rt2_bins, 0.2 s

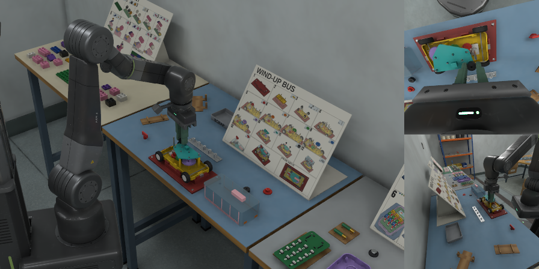R 421 192 893, 0 0 -100, -35 94 0, 20. Base. Camera 129 -1336 1980, 19 80 -57, 97 -23 0

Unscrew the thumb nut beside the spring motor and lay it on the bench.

0 128 128 128 128 128 216 254 128 128 128
